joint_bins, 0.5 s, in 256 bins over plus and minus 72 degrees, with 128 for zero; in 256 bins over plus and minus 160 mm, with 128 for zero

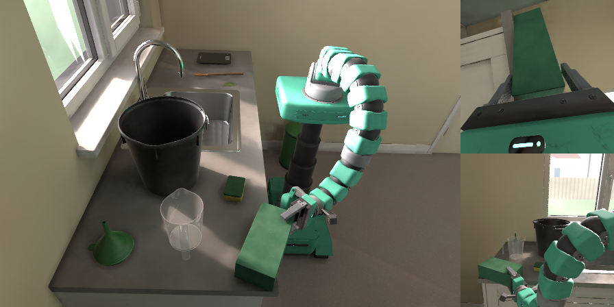R joints 14 26 -14 24 67 -28 89, 694 -251 37, 61 -79 1, -1 0 100, 92. Torso joints 438. Camera 1252 -432 799, -76 1 -65, -1 100 3

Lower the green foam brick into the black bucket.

128 128 128 128 128 128 127 138 128
